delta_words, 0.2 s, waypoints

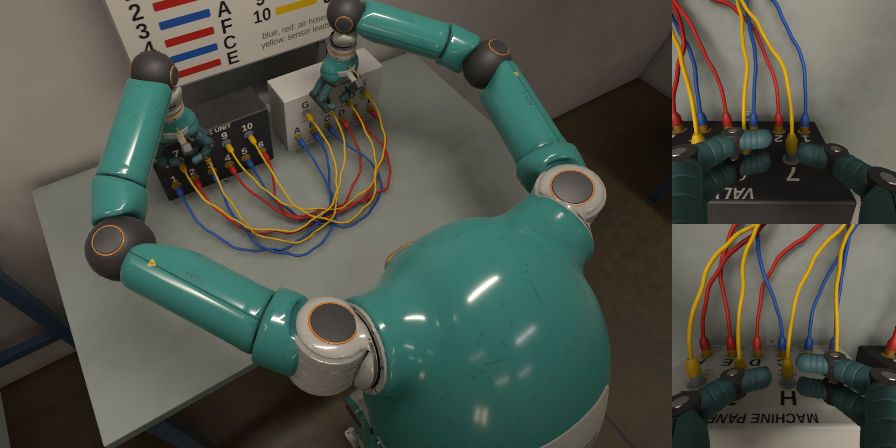R 21 703 818, -5 100 6, -82 0 -57, 20, tips 0 -19 129, 12 18 130, -12 18 130. L -296 702 625, -4 100 7, -88 0 -48, 21, tips 0 19 129, 12 -18 131, -12 -18 130. Base. Camera 850, 2 83 56, 100 -3 0

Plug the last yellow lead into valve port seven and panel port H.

R right 49 up 72 near 40 tipaway 8 cw 2 tipleft 5 open 1t500500499i500501500m500500500 L right 63 up 71 near 31 tipaway 8 ccw 1 tipleft 5 open 1t500500501i500500500m500500500 B500500500
